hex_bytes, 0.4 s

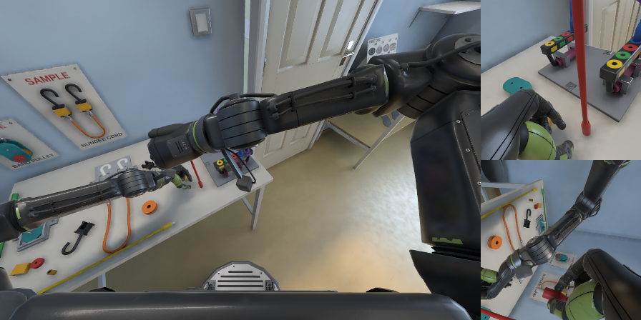R -162 283 263, -42 61 67, -85 0 -53, 3, tips 17 33 124, 16 58 126, 7 45 63, -10 43 55, -22 41 50. L -206 557 345, 43 90 2, 5 -1 -100, 8, tips 15 -30 123, 16 -63 124, 6 -44 73, -10 -40 65, -21 -39 59. Base. Head 0 50. Camera 1389, 0 77 64, 100 0 0

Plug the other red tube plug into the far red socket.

800800800800800800FFF8008008008008008008008008008008008008008008009557F08F17F58167F8D967F888A81C7EA76A8218017FE82A80180381F8057FD81F800800800800800
